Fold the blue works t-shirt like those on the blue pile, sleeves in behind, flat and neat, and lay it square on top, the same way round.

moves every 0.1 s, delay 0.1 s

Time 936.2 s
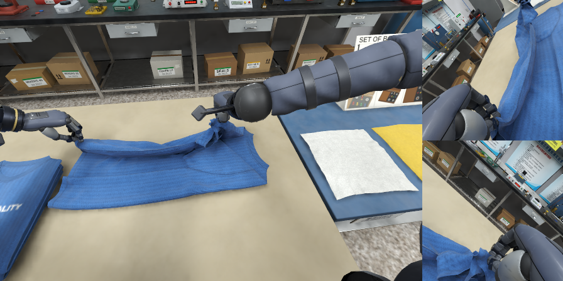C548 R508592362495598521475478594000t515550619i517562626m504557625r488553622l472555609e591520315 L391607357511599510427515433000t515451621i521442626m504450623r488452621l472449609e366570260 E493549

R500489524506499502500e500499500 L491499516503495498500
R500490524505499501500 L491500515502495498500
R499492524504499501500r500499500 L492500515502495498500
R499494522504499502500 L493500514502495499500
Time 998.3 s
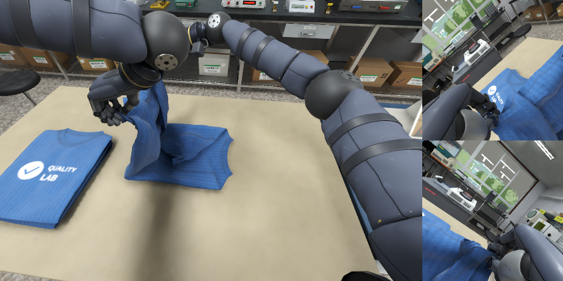C548 R460566393449585512417448519000t518551619i524559626m504555625r487551622l472552609e559549329 L452566337483598505595518474000t518447618i522437627m504444625r487450622l472448609e417497295 E493549

R517514498499499499500 L517513498
R517514498 L517514498
R516515497500499499500 L517515497
R517516497 L518516497500501499500
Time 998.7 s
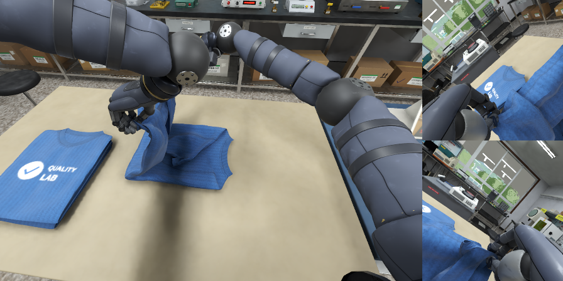C548 R467572392450586511416449518000t518551619i524559626m504555625r487551622l472552609e566553328 L459571336483598505595518473000t518447618i522437627m504444625r487450622l472448609e425497298 E493549

R518516497500499500500 L519516497
R519516497499499499500 L519517497500501500500
R518517498 L518518498
R518518498500499499500e513509496 L518519498
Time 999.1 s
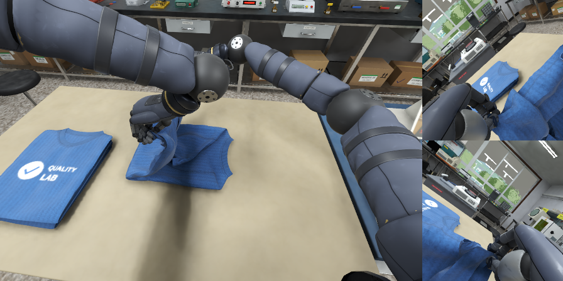C548 R475579390451586510415450517000t518551619i524559626m504555625r487551622l472552609e573557326 L467579335483599505594517472000t518447618i522437627m504444625r487450622l472448609e432501302 E493549

R518520497e513509496 L518519497500500501500
R518520497500499499500e513509495 L518519497500501501500e518516511
R517520497e511510495 L518520497e513523513
R516520498499499499500 L516521497e511528514
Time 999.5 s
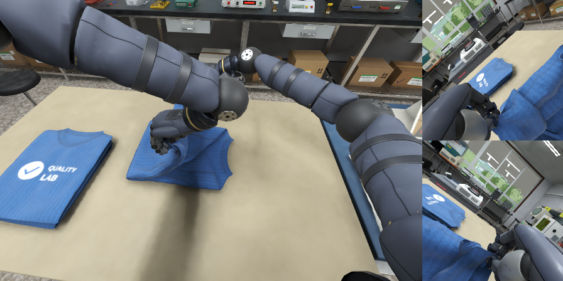C548 R483588389452587510414451516000t518551619i524559626m504555625r487551622l472552609e579562324 L475588334482598505594518471000t518447618i522437627m504444625r487450622l472448609e441507307 E493549

R516520498499499499500 L516520498501500501500e511530514
R516519498500499499500 L516519498e511531513
R515519498500499499500 L516520497500501501500e509531511
R515519498500499499500 L515519497e509531509
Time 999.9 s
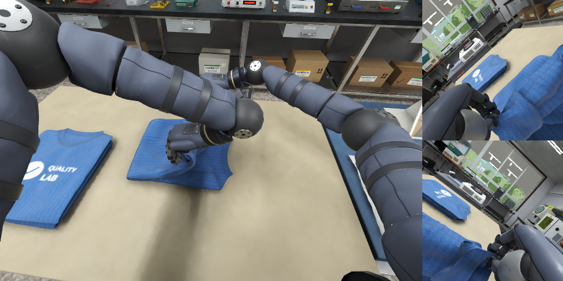C548 R490597388453588508414452515000t518551619i524559626m504555625r487551622l472552609e583566321 L483597333481598506594520471000t518447618i522437627m504444625r487450622l472448609e446520313 E493549

R514518498500499499500 L514518498e510529507
R514517498500499499500 L514518498501500500500e511527505
R513517498 L513517498e510526504
R513516498500500499500 L513516498
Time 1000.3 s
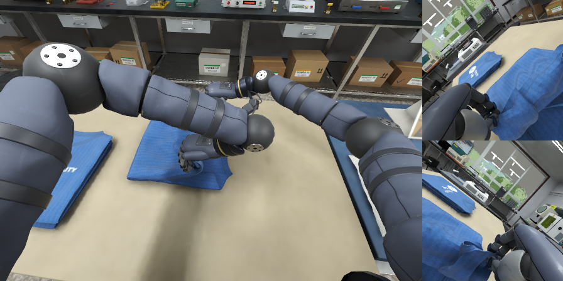C548 R497605387454588508413453514000t518551619i524559626m504555625r487551622l472552609e586570319 L489605331480598506593521471000t518447618i522437627m504444625r487450622l472448609e451532316 E493549

R511515498500499498500 L512515498
R510514498 L510514498
R509512499 L509512498
R509511499499500499500 L509512498e508514500
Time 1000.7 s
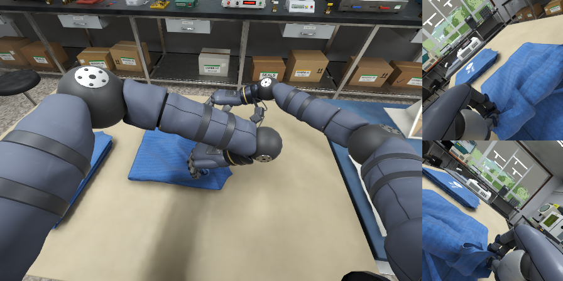C548 R502612386455589507412455513000t518551619i524559626m504555625r487551622l472552609e588573317 L494612331480598506593521471000t518447618i522437627m504444625r487450622l472448609e455540316 E493549

R508509499 L508510499
R506508499500499499500 L506508499
R503505499
L501501500
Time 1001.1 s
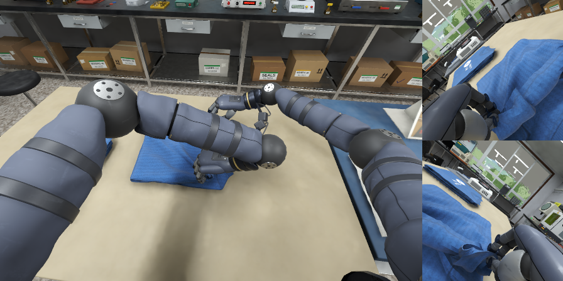C548 R505617386456590506411456513000t518551619i524559626m504555625r487551622l472552609e589575316 L498617330480598506593521471000t518447618i522437627m504444625r487450622l472448609e459545316 E493549

L500500500
hold
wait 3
R501499501 L500500500
hold
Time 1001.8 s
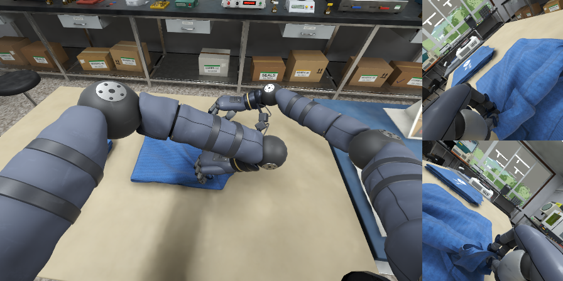C548 R506617385456590506411456513000t518551619i524559626m504555625r487551622l472552609e589575316 L498617330480598506593521471000t518447618i522437627m504444625r487450622l472448609e459545316 E493549

R500500500
hold
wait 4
R497495500 L497495500
R494490501500501500500 L493490500
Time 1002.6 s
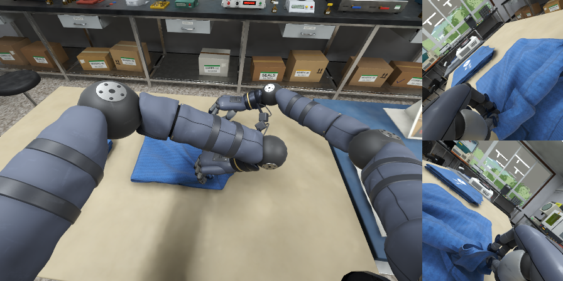C548 R506617386456590506411456513000t518551619i524559626m504555625r487551622l472552609e589575316 L498617330480598506593521471000t518447618i522437627m504444625r487450622l472448609e459545316 E493549

R491486501 L490487501
R490484500500500501500 L488485501499499499500e487487501
R489482501 L487483501e486483500
R487481502500501501500 L486482502e483484500
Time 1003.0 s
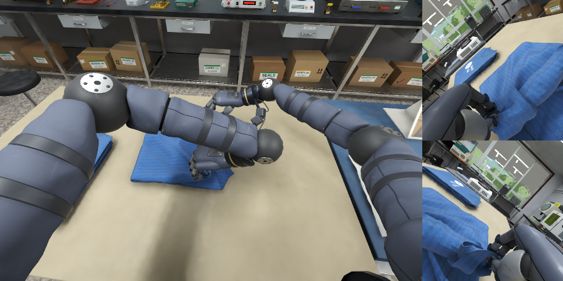C548 R502611386456590507411456513000t518551619i524559626m504555625r487551622l472552609e588573317 L494612331481598506594520471000t518447618i522437627m504444625r487450622l472448609e455541316 E493549

R485480502500501501500 L484480502500500499500e482482499
R484478502 L482479502e480481498
R483478501501501501500e493488506 L480479502500499499500e479481496
R482477502501501502500e492487506 L479478502e478479495
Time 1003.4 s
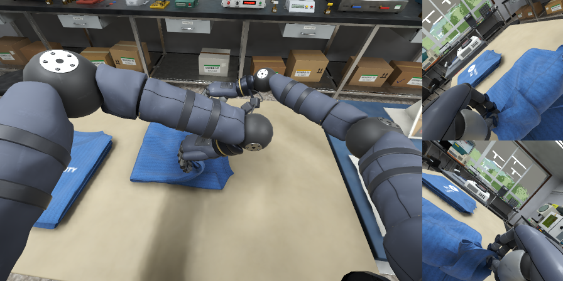C548 R496602387455589507412454514000t518551619i524559626m504555625r487551622l472552609e585569320 L487603332482598506594519471000t518447618i522437627m504444625r487450622l472448609e447532316 E493549

R482477502 L479477503499499499500e480472492
R480476502500501502500 L478477503e483464488
R479476503 L477476503e485460484
R479476503501501502500 L476476502e485460481
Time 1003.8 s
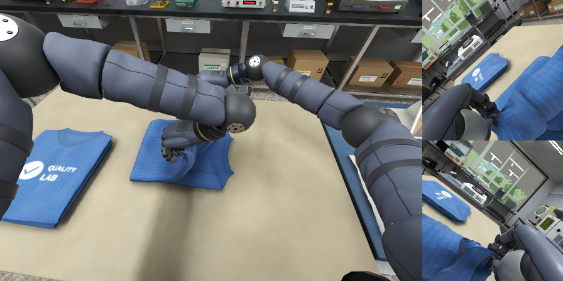C548 R488592388453588508414452515000t518551619i524559626m504555625r487551622l472552609e582564323 L478593333484599505595517472000t518447618i522437627m504444625r487450622l472448609e438520313 E493549

R478476502501501502500 L475476503499499499500e485462479
R477476502500501502500 L475476504e482469480
R476478503500501502500 L474478503500499499500e477481484
R476480504501501503500 L474481503e474489487
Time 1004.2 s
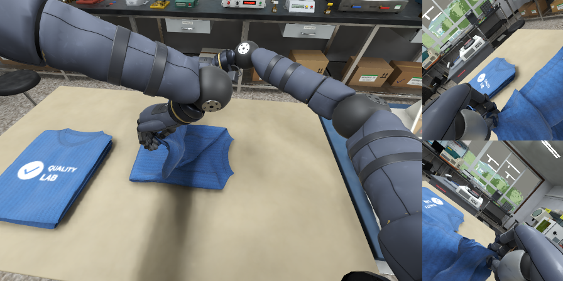C548 R478581390451586509415450516000t518551619i524559626m504555625r487551622l472552609e575558326 L467582335485599504595515473000t518447618i522437627m504444625r487450622l472448609e431504304 E493549

R476482503501502503500 L474484504e477489486
R477485503 L474486504500500499500e483483482
R477486503500501502500 L475488502e484485483
R477487502501501502500 L476490502e482493487
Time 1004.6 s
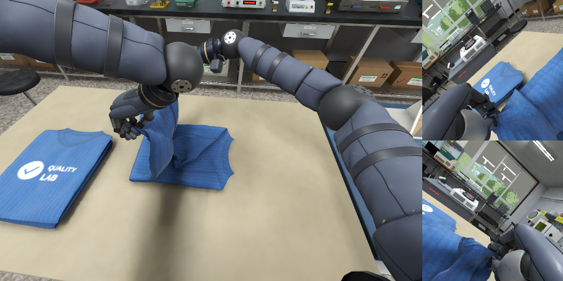C548 R467574392448585511417447517000t518551619i524559626m504555625r487551622l472552609e567555328 L456575337487599504595514473000t518447618i522437627m504444625r487450622l472448609e421498298 E493549

R478490502501501502500 L476492503e481498489
R479491503 L476493503e482499490
R480491503500501502500 L478494503e484500491
R482493502 L481495502e486501492
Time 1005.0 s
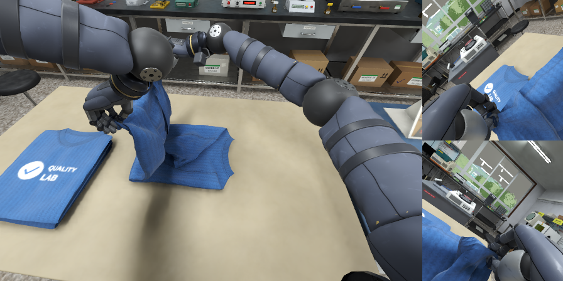C548 R457569393446583512419445517000t518551619i524559626m504555625r487551622l472552609e557552329 L445571338487599504595514473000t518447618i522437627m504444625r487450622l472448609e412496292 E493549

R485495501501500502500 L484497501e489501493
R488496501 L487498501
R493498501 L493499501
L498499500
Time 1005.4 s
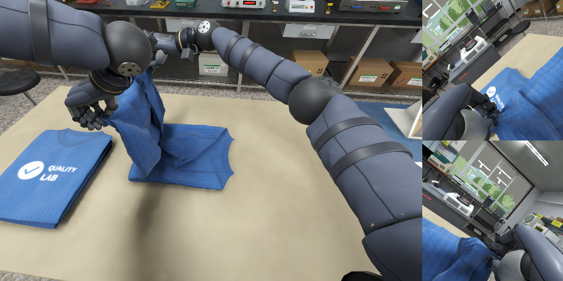C548 R450566394444582512420443517000t518551619i524559626m504555625r487551622l472552609e550551329 L438570339487599504595514473000t518447618i522437627m504444625r487450622l472448609e407496289 E493549

hold
hold
hold
L500500500
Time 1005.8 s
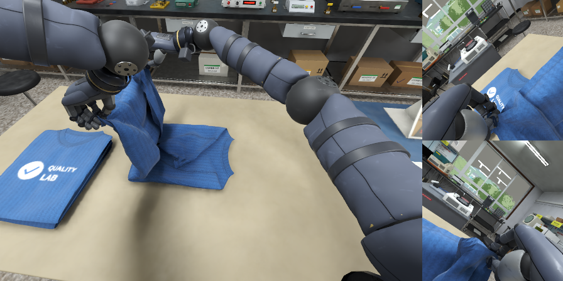C548 R450566394444582513420442517000t518551619i524559626m504555625r487551622l472552609e549551329 L437570339487599504595514473000t518447618i522437627m504444625r487450622l472448609e406496289 E493549

hold
hold
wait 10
R500497500 L498496500
R499495500500501501500 L496492501
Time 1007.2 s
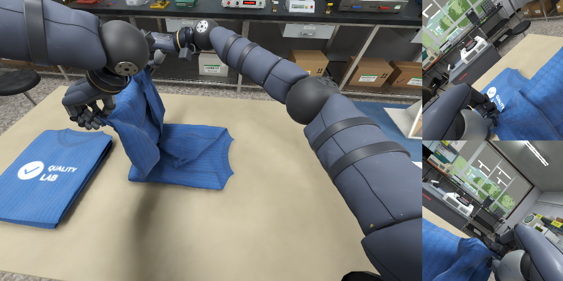C548 R450566394444582513420443517000t518551619i524559626m504555625r487551622l472552609e549551329 L437569339487599504595514473000t518447618i522437627m504444625r487450622l472448609e406496289 E493549

R497493499500501502500 L494489501
R496492499 L492488501499500499500
R495492499500500502500 L490487501
R495493499501501502500 L488488502
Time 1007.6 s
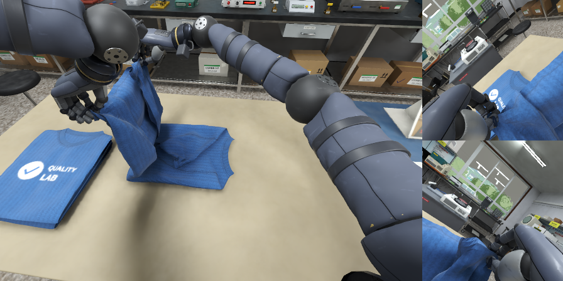C548 R448563394442581513421441518000t518551619i524559626m504555625r487551622l472552609e549551329 L434565340488599503595513473000t518447618i522437627m504444625r487450622l472448609e404495286 E493549

R494494499501501502500 L488489502
R494493499500501502500 L488491502500500499500
R493495499500501503500 L487492502
R493496499501501503500 L487494501500500499500
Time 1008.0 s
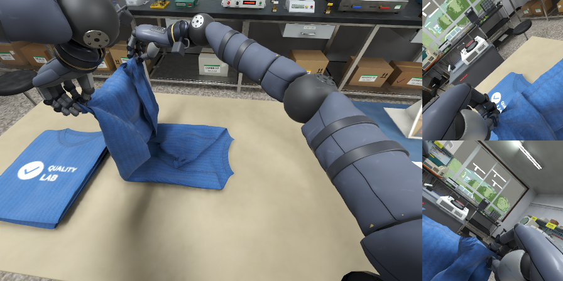C548 R446560394440579515424438519000t518551619i524559626m504555625r487551622l472552609e548550329 L429560341489599503596512473000t518447618i522437627m504444625r487450622l472448609e400495283 E493549

R494498499501501502500 L488496501
R495498500500501502500 L491497502
L496498501
L499499500
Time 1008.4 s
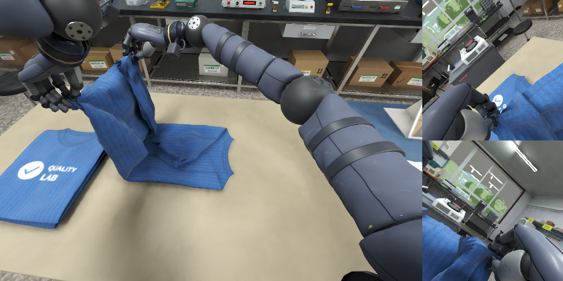C548 R443559394438577516426436519000t518551619i524559626m504555625r487551622l472552609e546551329 L424559342489599503596511473000t518447618i522437627m504444625r487450622l472448609e396496280 E493549

hold
hold
L500500500500500499500
hold
hold
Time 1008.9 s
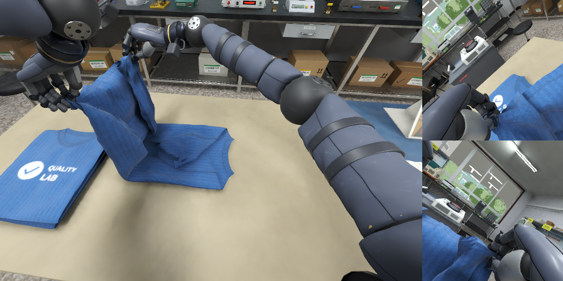C548 R443559394438576516426436519000t518551619i524559626m504555625r487551622l472552609e546551329 L424558342490599503596511473000t518447618i522437627m504444625r487450622l472448609e396496280 E493549

hold
hold
R502503500500499498500 L502504499
R504506500500499497500 L503509499e504499503
R506508500500499498500 L504511499
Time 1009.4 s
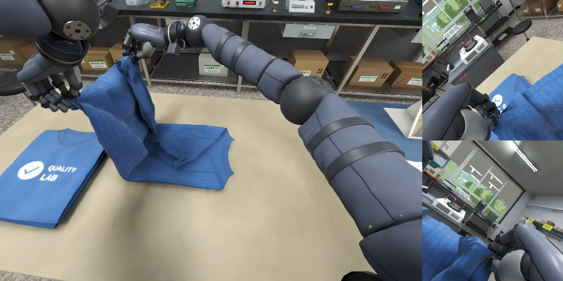C548 R443560394438577515425436519000t518551619i524559626m504555625r487551622l472552609e546551329 L424559342490599503596510473000t518447618i522437627m504444625r487450622l472448609e396496280 E493549

R508508500499499498500 L506510498
R511507500499499498500 L508510498
R513506499 L510510498500500501500
R515507499500500499500 L513509498
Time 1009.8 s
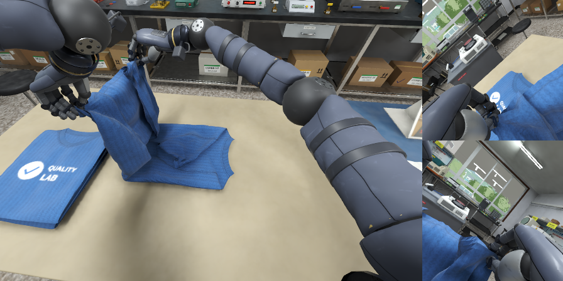C548 R447563394441579514423439518000t518551619i524559626m504555625r487551622l472552609e548552329 L427564341490599503596510473000t518447618i522437627m504444625r487450622l472448609e397497282 E493549

R517507499500499498500 L516508497500500501500
R518507498499499498500e517500500 L518507497
R518507498499499498500e517499500 L520507496500501501500
R519508499 L522507496
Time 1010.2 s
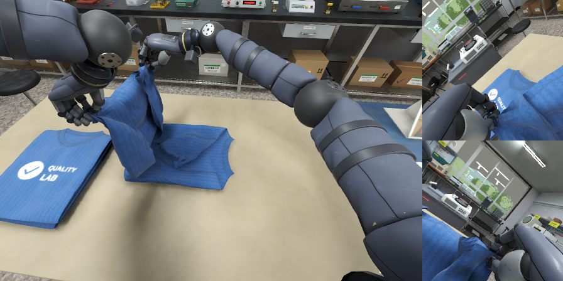C548 R454567393443581513421441518000t518551619i524559626m504555625r487551622l472552609e555553329 L433568340488599503596512473000t518447618i522437627m504444625r487450622l472448609e402497287 E493549

R519510498500499499500 L522508496500501501500
R518512498500499498500 L522510497
R518513498 L521512497500500501500
R518514498499499499500 L520512497501500502500
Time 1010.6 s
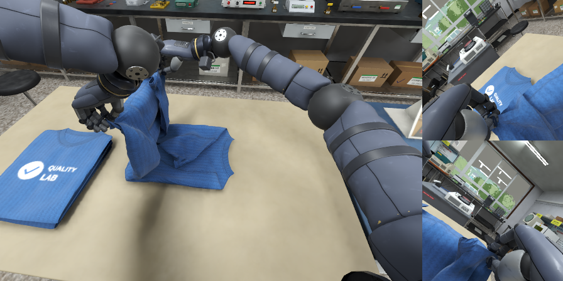C548 R462571392444582512419443517000t518551619i524559626m504555625r487551622l472552609e563555328 L443572338487599503595514472000t518447618i522437627m504444625r487450622l472448609e410497292 E493549

R518515497499499499500 L521513497501501502500e523501512
R519515498500499498500 L521515497
R519516498 L521516497500500501500
R518517497500499499500 L520516497500500502500
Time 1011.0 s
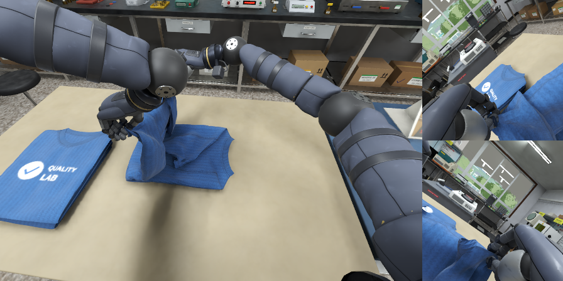C548 R470578391446583511418445516000t518551619i524559626m504555625r487551622l472552609e570559327 L452578337484599505594516471000t518447618i522437627m504444625r487450622l472448609e419498297 E493549

R517518498500499498500e514507495 L520517497501501502500
R517518498499499498500e512505496 L520518497501501502500
R517517498e511507496 L519517497
R517518498500499499500 L518517497500500502500
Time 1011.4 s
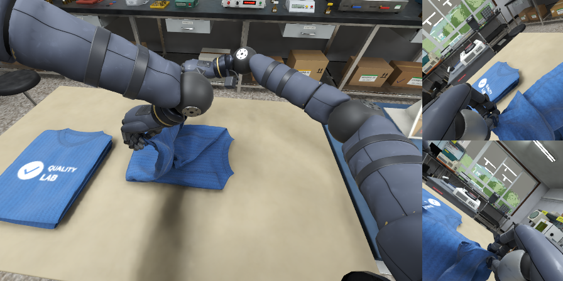C548 R478585390448585510417447515000t518551619i524559626m504555625r487551622l472552609e576563325 L461585335481598506594520471000t518447618i522437627m504444625r487450622l472448609e429502303 E493549

R515518498500499499500 L518518497501500502500
R515518498 L517519497501500502500
R515518498500500499500 L517519498e518519511
R514518498 L516518498500500501500e512525513
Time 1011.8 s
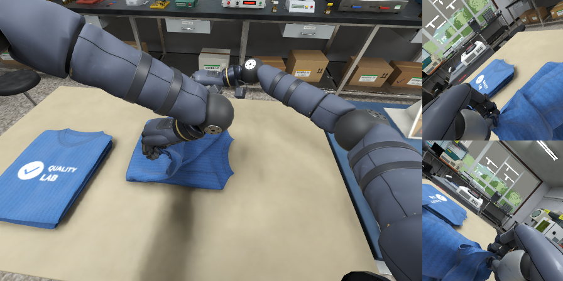C548 R485594389449585509416448515000t518551619i524559626m504555625r487551622l472552609e580567322 L468593334478597507593523471000t518447618i522437627m504444625r487450622l472448609e440508307 E493549

R513519498499499499500 L515518498501500502500e510529513
R512519498499499499500 L514519498501501502500e510530512
R512518499500500499500 L514519498e508531511
R512517499500500499500 L513517498501500501500e508530509
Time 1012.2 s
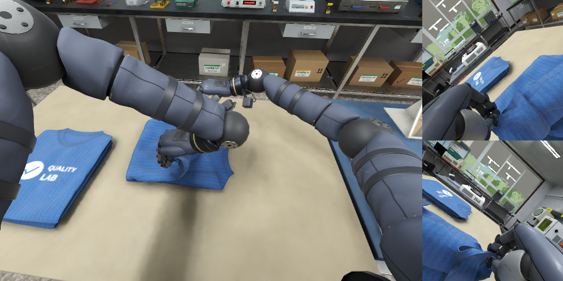C548 R491602388450586508415449515000t518551619i524559626m504555625r487551622l472552609e583571320 L475602333476597508592526471000t518447618i522437627m504444625r487450622l472448609e445520313 E493549

R510516498500499499500 L512517498501500502500e510528507
R509515498 L511516498e508529506
R509515499 L510516498500500501500e506529505
R508515499 L509515498500500501500e508523503
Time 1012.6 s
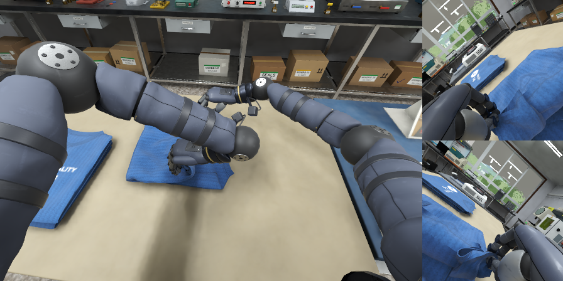C548 R496609387450587508415450514000t518551619i524559626m504555625r487551622l472552609e585575318 L481609332474596508592528471000t518447618i522437627m504444625r487450622l472448609e448532316 E493549

R507514499500499500500 L508514499501500501500e511515501
R507512499 L507512499501500501500e509514501
R506511498 L507511499501500501500e510511500
R504510499 L505510499e508510500
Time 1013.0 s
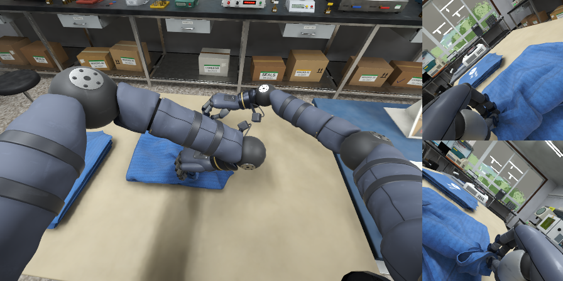C548 R499616386450586508415450513000t518551619i524559626m504555625r487551622l472552609e585578317 L484616332472595509591530471000t518447618i522437627m504444625r487450622l472448609e452541317 E493549

R504509500 L504509499500500501500e506509500
R502504500 L503505499e505502499
Re501501501 Le502501500
hold
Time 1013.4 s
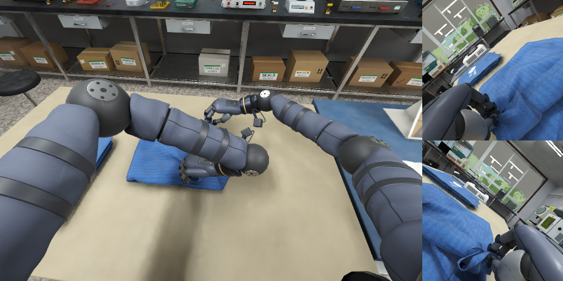C548 R501619386450586508415450513000t518551619i524559626m504555625r487551622l472552609e586580316 L486619332470595509591531472000t518447618i522437627m504444625r487450622l472448609e455543317 E493549

L499499500
hold
hold
hold
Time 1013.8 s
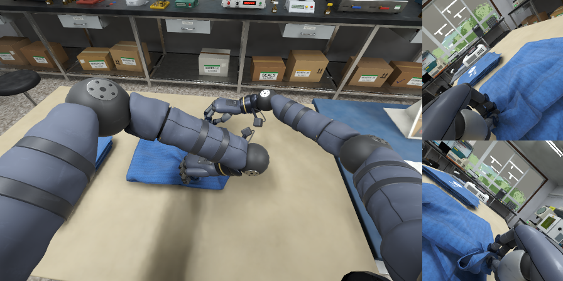C548 R501619386450587508414450513000t518551619i524559626m504555625r487551622l472552609e586579316 L486619332470595509591531471000t518447618i522437627m504444625r487450622l472448609e455544317 E493549

hold
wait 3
R500499500500499499500 L500500500500500499500
R500499500500499498500t501517490i496482492m500496497r499505501l499505502 Lt501485491i498523491m500506496r499495501l499495502
R500499500500500498500t498489503i498504500m500514501r499519502l497520503 L500499499499500498500t498513503i499501498m500488500r499480502l497481503
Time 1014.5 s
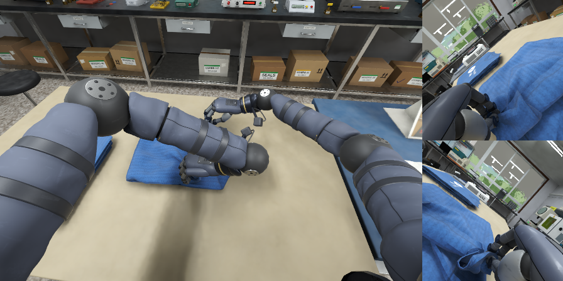C548 R501619386451587507414451512000t518551619i524559626m504555625r487551622l472552609e586579316 L486619332471595509591530471000t518447618i522437627m504444625r487450622l472448609e454544317 E493549

R500499500500500498500t498461506i499523500m500528501r499530501l498530501 L501498499t497541507i499479499m500472501r499469501l499468501
R501498500500500497500t499452506i500530500m501533501r500530499l501530498 L501498500500500499500t497549506i499474499r500469499l500469498
R500498500499500497500t499460502i499527499m500524499r501520498 L501499500500500499500t499541502i499474499m500480500r501480498l502482497e497503500
R500499500499500498500t500482499i499513499m500511499r501512498l503508498e501495501 L500499500499500498500t500519499i500488499m500488499r501489498l503492498e494504502
